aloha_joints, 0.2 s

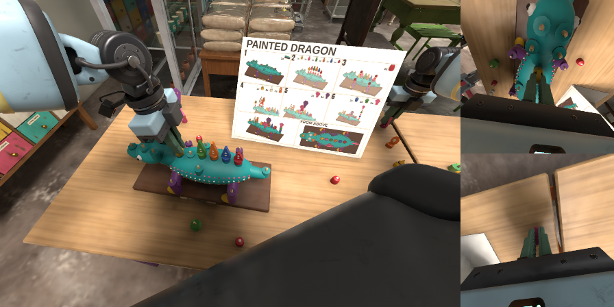R joints 114 76 -98 49 98 -79 2, 427 -740 27, -1 -1 -100, -51 -86 1, 7. L joints 142 9 -115 85 -55 66 121, 501 -21 136, -11 -17 -98, 84 -54 0, 7. Torso joints 357. Base. Camera 199 -29 470, 56 -24 -80, -39 -92 0
[2.485, 0.162, -1.998, 1.490, -0.961, 1.152, 2.109, 0.06, 1.989, 1.334, -1.705, 0.847, 1.705, -1.377, 0.040, 0.06, 0.357, 0.000, 0.000, 0.000]

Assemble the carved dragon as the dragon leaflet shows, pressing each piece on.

[2.482, 0.169, -1.996, 1.495, -0.959, 1.148, 2.106, 0.16, 2.039, 1.357, -1.681, 0.887, 1.660, -1.435, 0.037, 0.00, 0.357, 0.000, 0.000, 0.000]
